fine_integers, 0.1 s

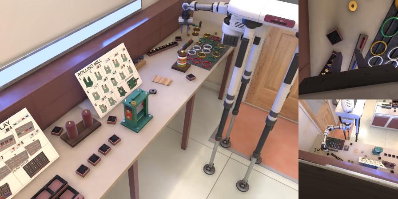R 722 -314 96, -1 0 -100, -87 -49 0, 36. Base. Camera -190 1481 1110, 43 -61 -66, -82 -58 0
72231,-31377,9639,-27147,15794,131,3642,0,0,0

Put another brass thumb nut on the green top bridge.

72881,-37635,7944,-27167,15823,42,3642,-11,8,1
